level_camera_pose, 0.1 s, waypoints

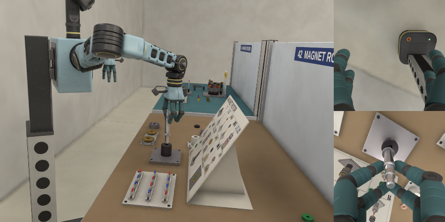R 38 299 1118, 0 100 0, -39 0 92, 9, tips 19 -13 130, 19 13 131, -19 5 128, -19 -5 128. L -343 238 1786, 0 100 0, 43 0 -90, 112, tips 19 66 131, 19 -66 131, -19 -66 131, -19 66 131. Base. Camera 1314, 1 23 97, 100 -5 0
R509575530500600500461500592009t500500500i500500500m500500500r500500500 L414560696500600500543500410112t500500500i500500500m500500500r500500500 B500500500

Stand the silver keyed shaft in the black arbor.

R509575530500600500461500592000t500514493i500477488m500485492r500515492 L414559696500600500543500410112
